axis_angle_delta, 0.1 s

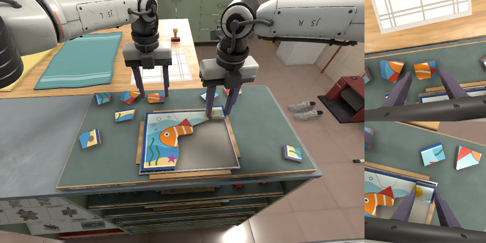R 492 -147 59, 0 0 -100, 7 -100 0, 50. L 598 51 53, 0 1 -100, -1 -100 -1, 71. Base. Head -5 50. Camera 146 -6 437, 64 -5 -77, -8 -100 0

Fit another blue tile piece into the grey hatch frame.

right position: 0.0 0.0 -0.4; rotation: 0.04 0.00 -1.00 0.1; gripper: 4.9
left position: 0.0 -0.1 -0.4
base: 0.0 0.0 0.0
head: -0.1 -0.1
